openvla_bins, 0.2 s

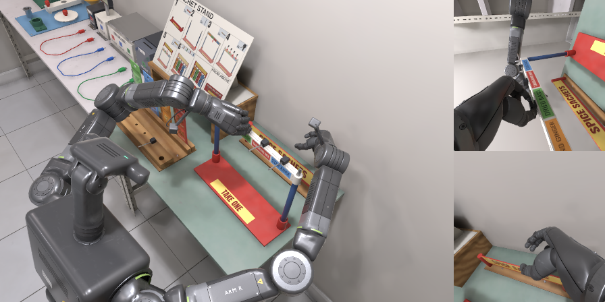R 246 -29 1105, -50 5 87, 76 -46 46, 36, tips 15 21 124, 24 72 125, 7 72 125, -10 40 66, -22 39 59. L 53 -72 1001, 64 4 77, -60 -59 53, 7, tips 15 -31 124, 15 -60 126, 6 -45 63, -10 -42 56, -22 -42 51. Base. Camera 1003, 5 -66 -75

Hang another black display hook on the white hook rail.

128 128 128 128 128 128 96 128 128 128 128 128 128 128 128 128 128 128 128 128 128 128 128 128 127 128 128 128 29 128 130 128 128 126 128 128 128 128 128 128 128 128 128 128 128 128 128
